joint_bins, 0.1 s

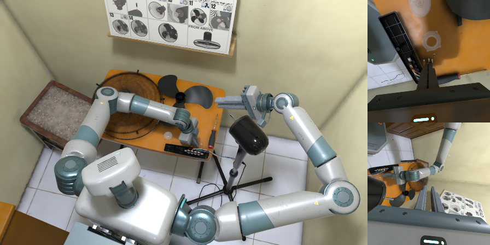R joints 112 63 -98 112 -32 54 -134, 524 -155 1133, 0 87 -50, 17 49 85, 14. L joints 67 17 -94 101 -113 68 -4, 509 -68 675, 0 -28 -96, 100 1 -1, 1. Torso joints 627. Base. Camera -102 -276 2259, 40 18 -90, 35 -94 -3

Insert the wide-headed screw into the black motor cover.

128 128 128 128 128 128 128 28 132 129 130 132 132 132 130 7 128 128 128 128
